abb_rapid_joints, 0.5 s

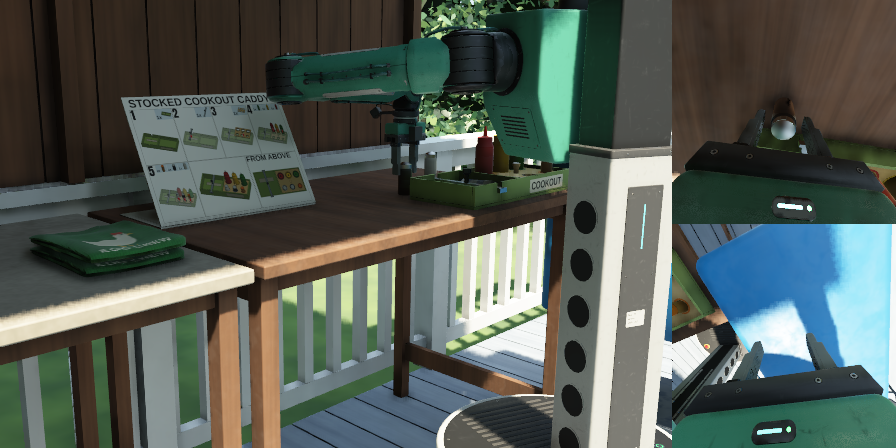R joints 113 96 -93 125 -81 107 -160, 365 -491 1030, 0 -1 -100, 18 -98 1, 63. L joints 82 48 -92 124 -98 87 -82, 459 182 867, -1 1 -100, 38 -93 -1, 55. Torso joints 580. Base. Camera -1265 1086 1142, 90 -37 -21, -38 -92 0
T_ROB_R: MoveAbsJ [112.6,96.5,-93.5,125.3,-81.3,107.0,-160.1], vmax, fine, tool0;
T_ROB_R: g_MoveTo 63.3;
T_ROB_L: MoveAbsJ [82.2,48.1,-91.7,123.8,-98.4,87.1,-81.9], vmax, fine, tool0;
T_ROB_L: g_MoveTo 54.6;
Set_torso [579.8];
Set_base [0.0,0.0,0.0];

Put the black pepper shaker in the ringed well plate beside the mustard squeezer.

T_ROB_L: MoveAbsJ [80.9,48.0,-92.5,123.4,-100.2,86.1,-82.0], vmax, fine, tool0;
